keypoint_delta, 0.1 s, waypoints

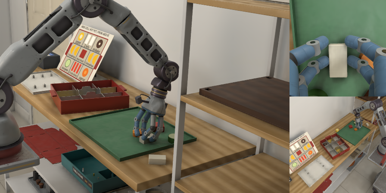R 24 623 1427, -28 94 -20, -57 0 82, 23, tips 18 -21 146, 18 18 146, -18 22 146, -18 -22 146. Base. Camera 657, 1 31 95, 100 -4 0

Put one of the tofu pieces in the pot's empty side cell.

R500487500495500504501499497t500501499i500500500m500497499r500504499 B500501500
